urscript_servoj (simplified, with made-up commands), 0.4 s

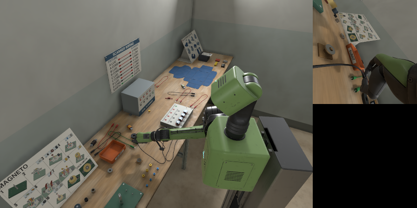R joints -14 36 99 -16 7, 501 -380 50, 54 -35 -77, 83 33 44, 1, tips 17 34 106, 19 57 108, 6 43 64, -10 42 57. Torso joints 771. Base. Camera 249 500 1059, 10 -79 -61, -99 -12 -1
servoj([-0.2483, 0.6241, 1.7215, -0.2834, 0.1244])
rq_move(253)
set_thumb([0.017, 0.034, 0.106])
set_index([0.019, 0.057, 0.108])
set_middle([0.006, 0.043, 0.064])
set_ring([-0.010, 0.042, 0.057])
set_torso([0.771])
set_base([0.000, 0.000, 0.0000])

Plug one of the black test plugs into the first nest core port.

servoj([-0.2842, 0.7115, 1.6336, 0.0263, 0.4467])
rq_move(254)
set_thumb([0.018, 0.043, 0.101])
set_index([0.020, 0.047, 0.103])
set_middle([0.006, 0.044, 0.063])
set_ring([-0.010, 0.042, 0.056])
set_base([0.000, 0.000, -0.0001])
